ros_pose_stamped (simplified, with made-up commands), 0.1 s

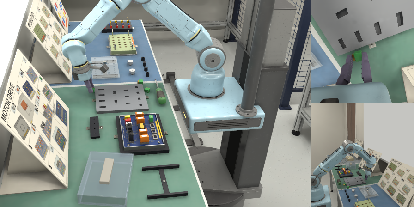R 568 76 37, -27 5 -96, 18 98 0, 22. Base. Camera 562 1447 852, -16 -83 -54, -99 16 4
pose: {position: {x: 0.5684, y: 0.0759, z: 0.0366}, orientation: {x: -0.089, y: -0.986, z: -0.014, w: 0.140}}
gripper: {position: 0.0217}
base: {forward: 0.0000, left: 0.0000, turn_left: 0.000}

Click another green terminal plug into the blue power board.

pose: {position: {x: 0.5496, y: 0.0860, z: 0.0416}, orientation: {x: 0.014, y: -0.990, z: 0.004, w: 0.143}}
gripper: {position: 0.0000}
base: {forward: 0.0000, left: 0.0001, turn_left: 0.000}
